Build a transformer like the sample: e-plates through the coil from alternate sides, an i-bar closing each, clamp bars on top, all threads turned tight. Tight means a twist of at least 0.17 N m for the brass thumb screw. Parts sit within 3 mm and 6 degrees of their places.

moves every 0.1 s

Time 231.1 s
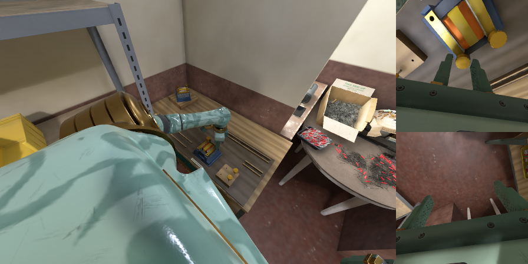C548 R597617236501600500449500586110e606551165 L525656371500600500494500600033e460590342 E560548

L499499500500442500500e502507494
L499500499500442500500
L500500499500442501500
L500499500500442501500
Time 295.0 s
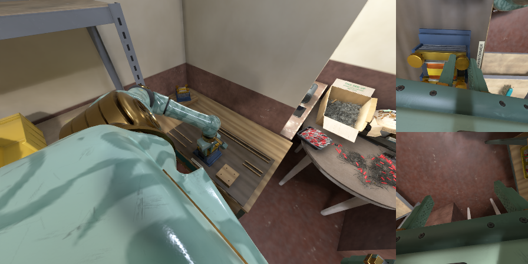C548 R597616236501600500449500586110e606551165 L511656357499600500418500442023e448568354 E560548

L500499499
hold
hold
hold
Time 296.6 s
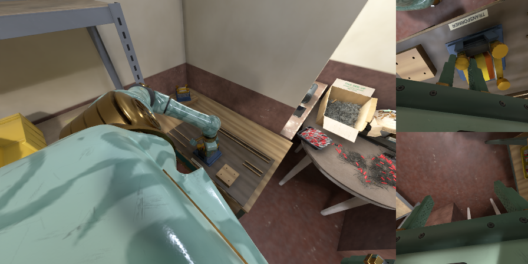C548 R597616236501600500449500586110e606551165 L511656356499600500487499599023e448567354 E560548

L501499499500558500500
L501499499500558500500
L501499499500558500500
L501499499499558500500
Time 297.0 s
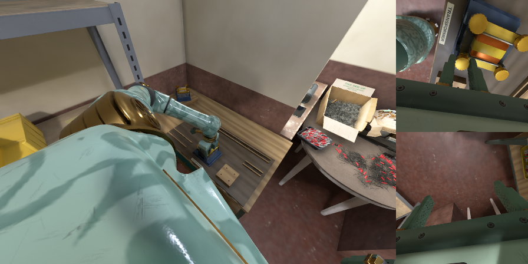C548 R597616236501600500449500586110e606551165 L511656356499600501560500580023e449566355 E560548

L501499499499559500500
L501499499500559500500
L501499499500558500500
L501499499500558501500
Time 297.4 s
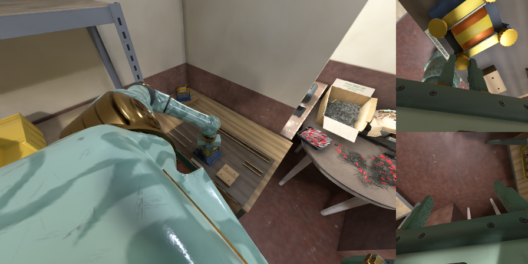C548 R597616236501600500449500586110e606551165 L511656356500600501600500492023e449566355 E560548

L501499499500558501500
L501499499499559500500
L501499499499559500500
L501499499500559500500
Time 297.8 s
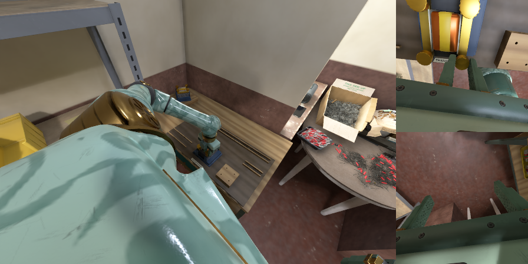C548 R597616236501600500449500586110e606551165 L511656356500600500556501417023e449565355 E560548

L501499499500558500500
L501499499500554500500
L501499499500534500500
L501499499500512500500
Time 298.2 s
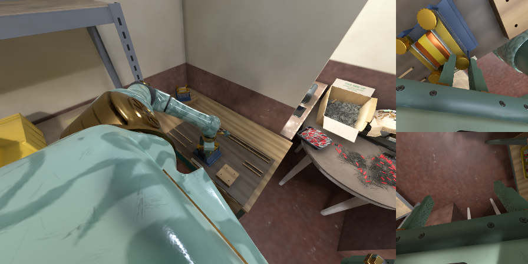C548 R597616236501600500449500586110e606551165 L511656356500600500496500400023e449565355 E560548

hold
hold
L501499499500475500510
L501499499500450500500
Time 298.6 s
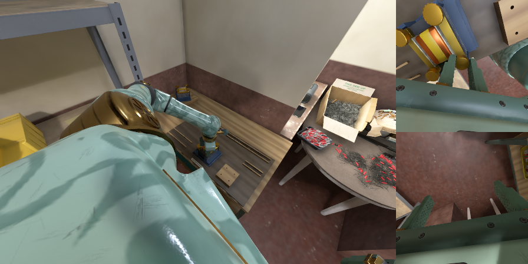C548 R597616236501600500449500586110e606551165 L511656356499600500521500402033e449565355 E560548

L501499499500442499500
L499499500501442500500
L499500500501441500500
L500500500500441499500
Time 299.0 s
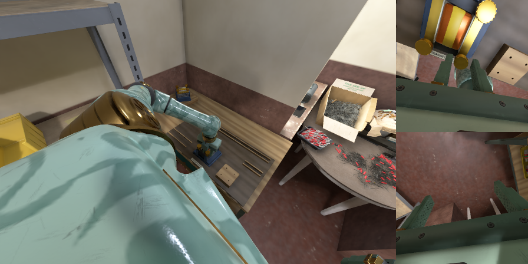C548 R597616236501600500449500586110e606551165 L511656356500600501589501455033e449566355 E560548

L500499500500442500500
L499499500500441500500
L499500500500441500500
L499500500500442500500
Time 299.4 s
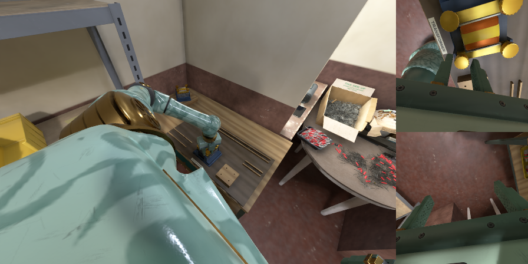C548 R597616236501600500449500586110e606551165 L511656356500600500595500532033e448566355 E560548

L500500499500442500500
L500500499501443500500
L500499500501442500500
L500499500500442500500
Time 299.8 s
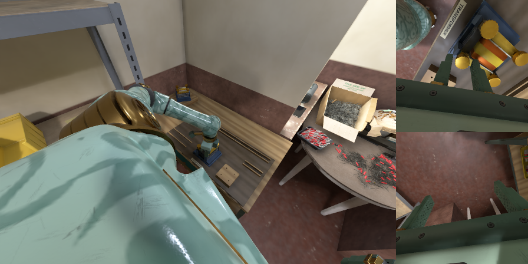C548 R597616236501600500449500586110e606551165 L511656356499600501524499597033e448567354 E560548

L500500499500441499500
L500500500500442499500
L500500500500442500500e501498501
L500500499500442500500
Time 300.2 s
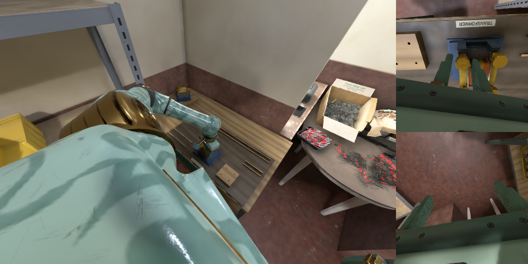C548 R597616236501600500449500586110e606551165 L511656356499600500448499586033e448567354 E560548

L500499500500442500500
L499500499500442500500
L500500500500442499500
L500499500501442499500
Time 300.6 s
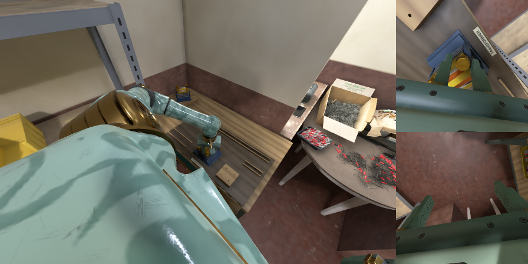C548 R597616236501600500449500586110e606551165 L511656356500600500400500502033e448568354 E560548

L500499500501442500500
L500500499500445500500
L500500500500467500500
L500499500500493500467
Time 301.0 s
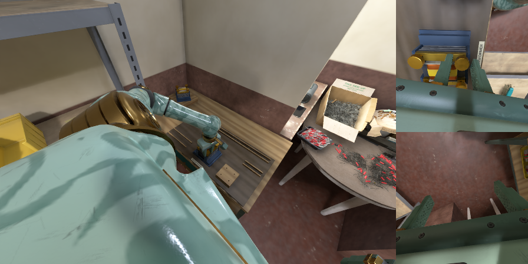C548 R597616236501600500449500586110e606551165 L511656356499600500418499443033e448568354 E560548

L500499500500523500500
L500500500500547499500
L500500500500557500500
L500500500500559500500
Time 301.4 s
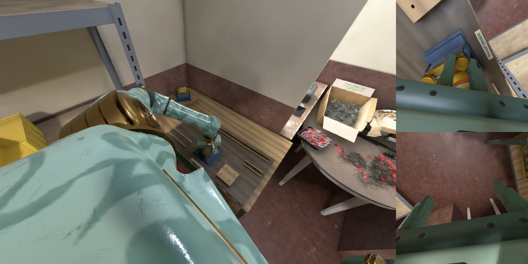C548 R597616236501600500449500586110e606551165 L511656356499600500400499509023e448568354 E560548

L501500500499559500500
L501499500500558500500
L501499500500558500500
L502499500500558500500
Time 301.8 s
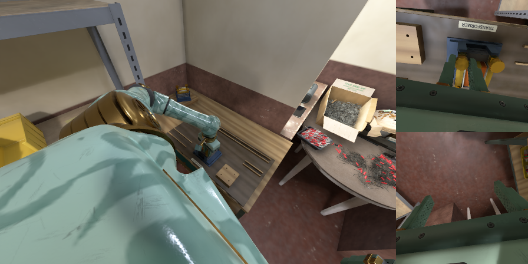C548 R597616236501600500449500586110e606551165 L511656356499600500445499584023e448567354 E560548

L502499500500558500500
L502499500500558500500
L502499499500558500500
L502499499500558500500
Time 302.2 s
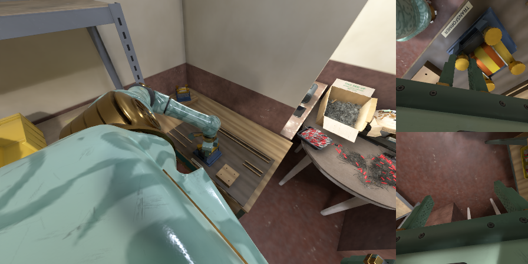C548 R597616236501600500449500586110e606551165 L511656357499600501531500595023e448567354 E560548

L502499498499559500500
L502499498499558500500
L502499498499558500500
L502499498499558500500
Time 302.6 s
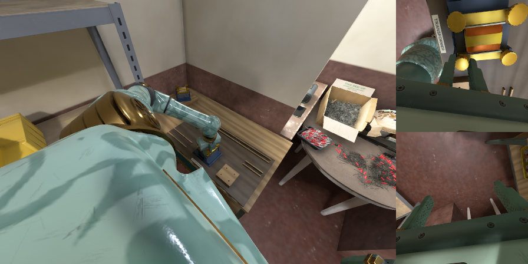C548 R597616236501600500449500586110e606551165 L511656357499600501594500535023e449566354 E560548

L502499497499558500500
L501499497499558501500
L501499497499559501500
L501499497499559501500
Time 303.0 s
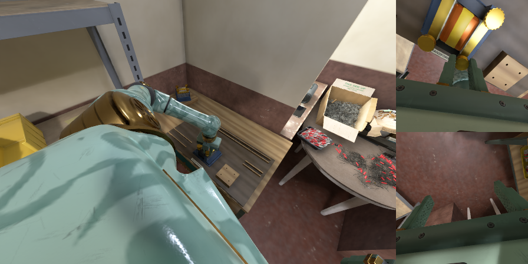C548 R597616236501600500449500586110e606551165 L511656357500600501586501449023e449566355 E560548

L500499497499558501500
L500499497499557501500
L500499498500558500500
L500499498500554500500
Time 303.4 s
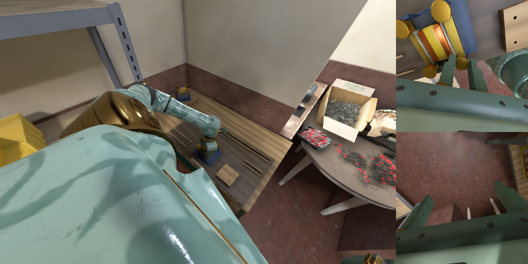C548 R597616236501600500449500586110e606551165 L511656356500600501525501403023e449565355 E560548

L499499498500533500500
L499499499500512500500
hold
hold
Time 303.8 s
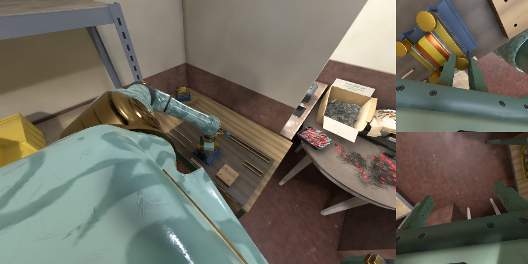C548 R597616236501600500449500586110e606551165 L511656356500600501495501400023e449565355 E560548

L499499499500475500510
L499499499500450500500
L500499499500441500500
L500500500500441500500
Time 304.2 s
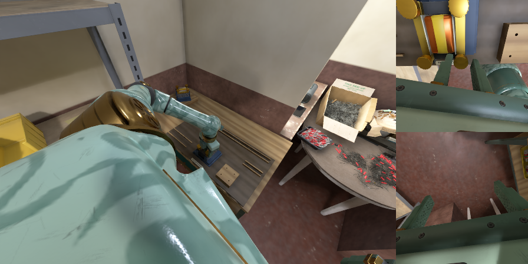C548 R597616236501600500449500586110e606551165 L511656356500600501561501421033e449566355 E560548

L500500500500442500500
L500500500500442500500
L500499500500442500500
L499499500501442500500
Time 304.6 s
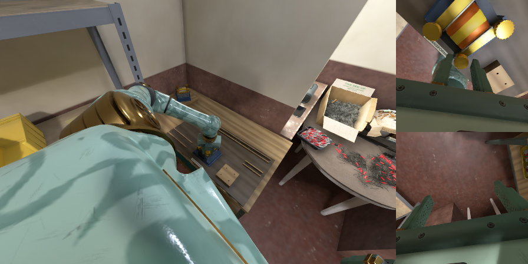C548 R597616236501600500449500586110e606551165 L511656356499600500600501498033e449566355 E560548

L499500500501442500500
L500500499500441500500
L500500499500442499500
L500500500500442499500
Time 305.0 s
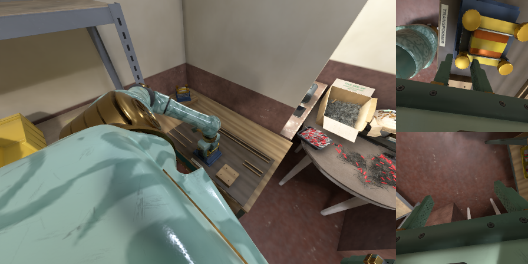C548 R597616236501600500449500586110e606551165 L511656356500600501564500577033e448567354 E560548

L500499500500442500500e501498501
L500499500500442500500
L500499500500441500500
L499500499500441500500
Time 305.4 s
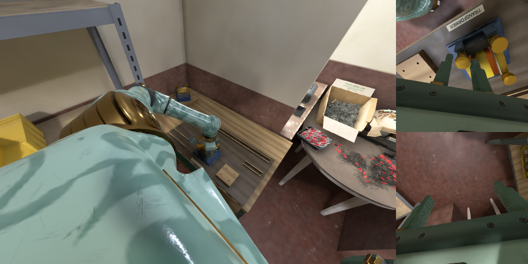C548 R597617236501600500449500586110e606551165 L511656356499600500479500598033e448567354 E560548

L500500499500442500500
L500500500500442500500
L500500500500442500500
L500500500501442500500
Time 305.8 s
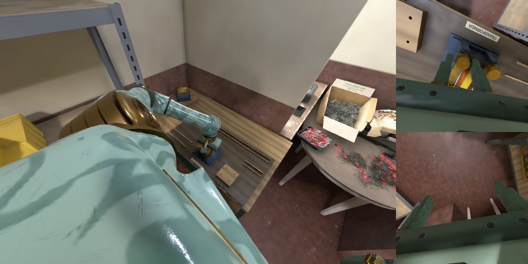C548 R597617236501600500449500586110e606551165 L511656356499600500416499555033e448568354 E560548

L500499500501442500500
L500499499500442499500
L499500499500442499500
L499500500500446500500
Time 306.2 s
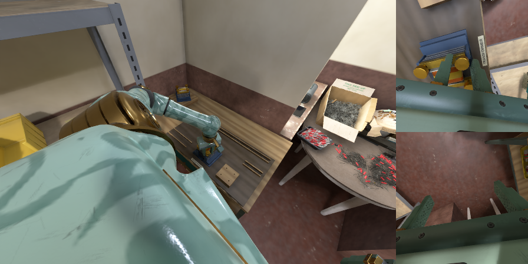C548 R597617236501600500449500586110e606551165 L511656356499600500405499469033e448568354 E560548

L500499500500466500500
L500499500500493500467
L500500500500523500500
L500500500500547500500
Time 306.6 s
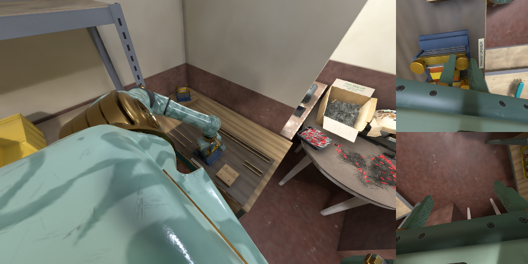C548 R597617236501600500449500586110e606551165 L511656356499600500406499465023e448568354 E560548

L500500500500557500500
L500500500500559500500
L501500500500559500500
L501500500500558500500
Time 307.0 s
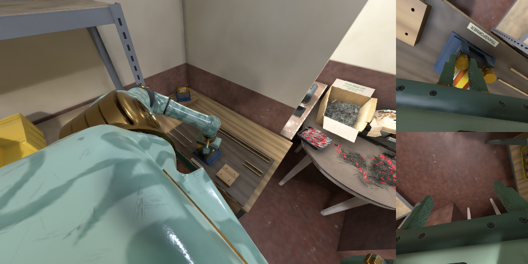C548 R598616236501600500449500586110e606551165 L511656356499600500414499552023e448568354 E560548

L501500500500557500500
L501500500500558500500
L502500500500558501500
L502500499500559501500
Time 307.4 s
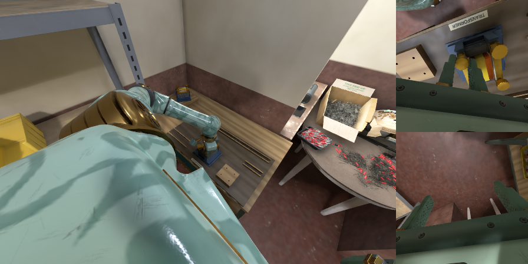C548 R598616236501600500449500586110e606551165 L511656356499600500486499599023e448567354 E560548

L502500499500559500500
L502500499499558500500
L502500499499558500500
L502500498499558500500
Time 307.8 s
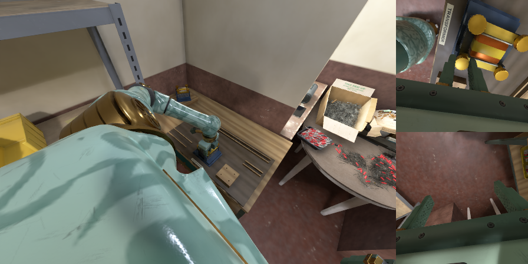C548 R597616236501600500449500586110e606551165 L511656357499600501569500572023e449567354 E560548

L502500498499558500500
L502500498499558500500
L501499498499559500500
L501499497499558501500
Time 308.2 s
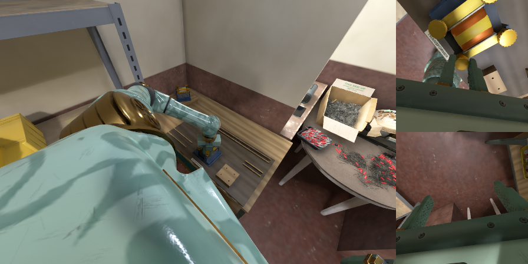C548 R597616236501600500449500586110e606551165 L511656357500600501600500502023e449566355 E560548

L501499497499558501500
L501499497499558501500
L500499498499558501500
L500499498499558501500
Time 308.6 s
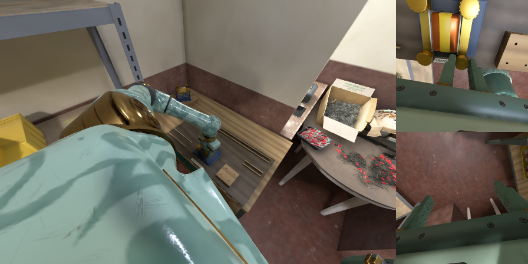C548 R597616236501600500449500586110e606551165 L511656357500600501565501424023e449566355 E560548

L500499498500559500500
L500499498500554500500
L500499498500533500500
L500499499500511500500
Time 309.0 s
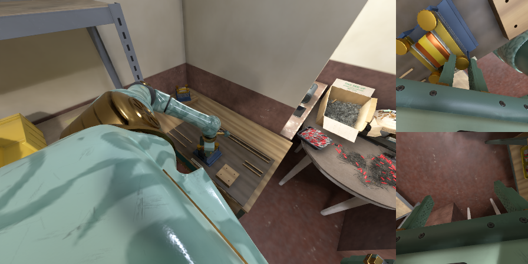C548 R597616236501600500449500586110e606551165 L512656356500600501495501400023e449565355 E560548

hold
hold
L499499499500475500510
L499499499500450500500
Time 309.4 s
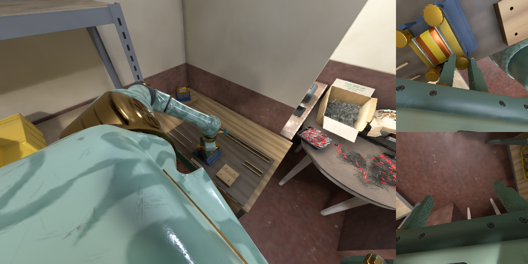C548 R597617236501600500449500586110e606551165 L511656356500600501521501402033e449565355 E560548

L499499499500442500500
L500500500500441500500
L500500500500441500500
L500500500500442500500
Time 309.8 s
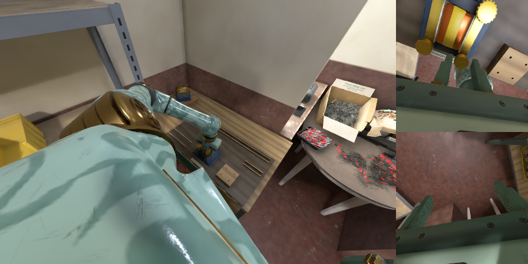C548 R597617236501600500449500586110e606551165 L511656356499600500590501455033e449566355 E560548

L500499500501442500500
L499499500501441500500
L499500499500442499500
L500500500500442499500e501499501
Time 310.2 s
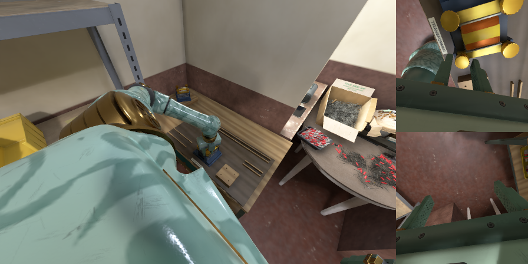C548 R597617236501600500449500586110e606551165 L511656356500600500591500542033e448567354 E560548

L500500500500442500500
L500499500500442500500
L500499499500441500500
L499500499500442500500
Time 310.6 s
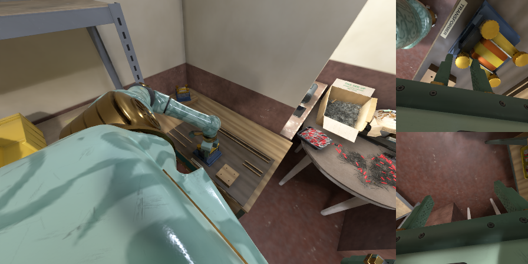C548 R597616236501600500449500586110e606551165 L511656356499600500524500597033e448566355 E560548

L500500500500442500500
L500500500500441500500
L500500500500442500500
L500500500500442500500
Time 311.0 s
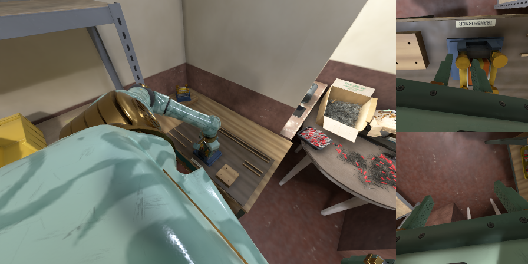C548 R597616236501600500449500586110e606551165 L511656356499600500439499579033e448567354 E560548

L500499499500442500500
L500499499501442500500
L500500500501442499500
L500500500500443499500
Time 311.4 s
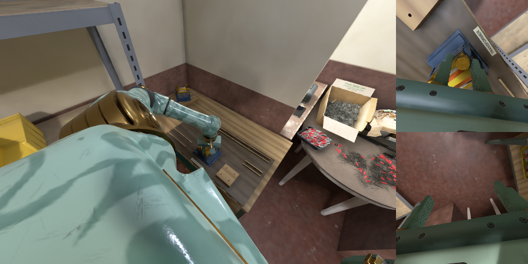C548 R597616236501600500449500586110e606551165 L511656356500600500400500502033e448568354 E560548

L499499500500442500500
L500499500500445500500
L500500499500467499500
L500500499500493500467
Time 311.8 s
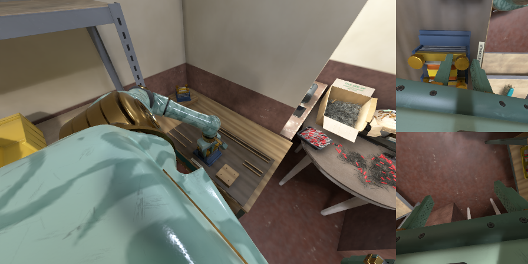C548 R597616236501600500449500586110e606551165 L511656356500600500418500443033e447568353 E560548

L499500500500523500500
L500500500500547500500
L500500501500557500500
L500500501500559500500
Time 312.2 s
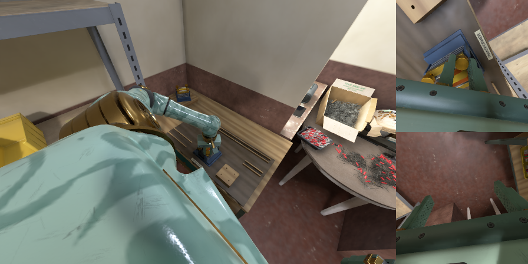C548 R597616236501600500449500586110e606551165 L511656356499600500400499509023e448568354 E560548

L501500501500558500500
L501500501500558500500
L501500501500558500500
L502499500500559500500
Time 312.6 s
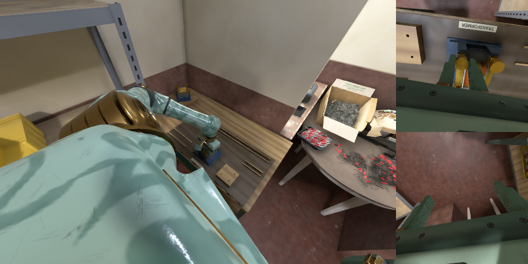C548 R597616236501600500449500586110e606551165 L511656356499600500444499583023e448567354 E560548

L502499500500559500500
L502499500500559500500
L502499499500559500500
L503499499500558500500
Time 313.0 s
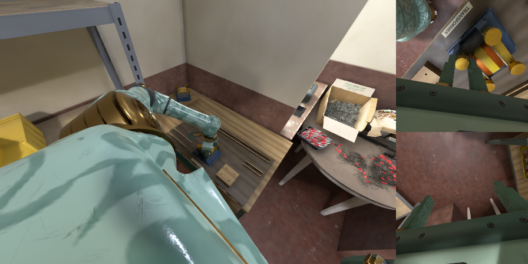C548 R597616236501600500449500586110e606551165 L511656356499600501520500598023e448567354 E560548

L503499499499559500500
L502499498499558500500
L502499498499559500500
L502499497499559500500
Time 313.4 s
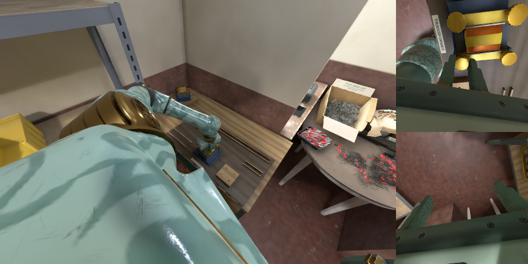C548 R597616236501600500449500586110e606551165 L511656357499600502593500536023e448566354 E560548

L502499497499558500500
L501499497499559501500
L501499497499559501500
L501499497499558501500
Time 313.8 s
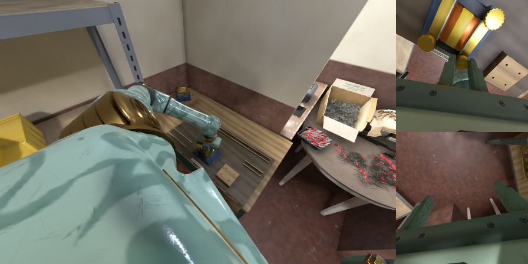C548 R597616236501600500449500586110e606551165 L511656357500600501586501450023e449566355 E560548

L500499497499559501500
L500499497499559501500
L499499498499558501500
L499499498500555500500
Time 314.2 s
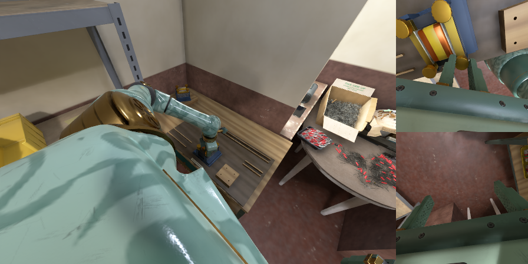C548 R597616236501600500449500586110e606551165 L511656356500600501515501401023e449566355 E560548

L499499498500534500500
L499499499500512500500
hold
L499499499
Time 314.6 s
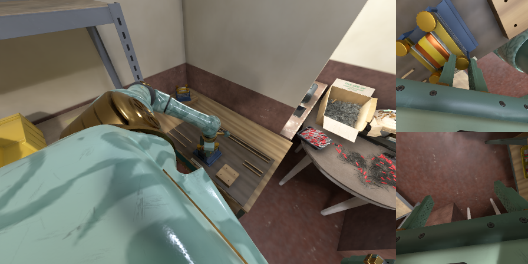C548 R597616236501600500449500586110e606551165 L512656356500600501495501400023e449565355 E560548

L499499499500496501510
L499499499500476500500
L499499499500454500500
L499499500500445500500
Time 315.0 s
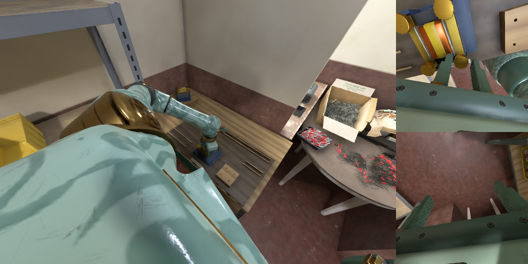C548 R597616236501600500449500586110e606551165 L511656356499600501541501409033e449566355 E560548

L500500500500443500500
L500500500500443500500
L500500500501444500500e501498501
L500499500501444500500
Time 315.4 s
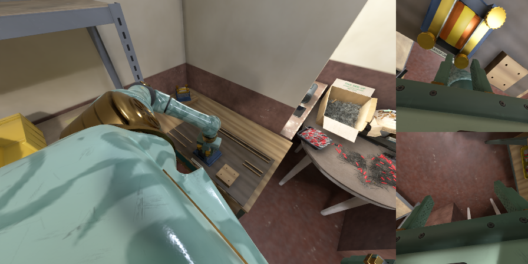C548 R597616236501600500449500586110e606551165 L511656356499600501592501462033e449566355 E560548

L500499500500444499500
L499500499500444499500
L500500500500443500500
L500500500500443500500
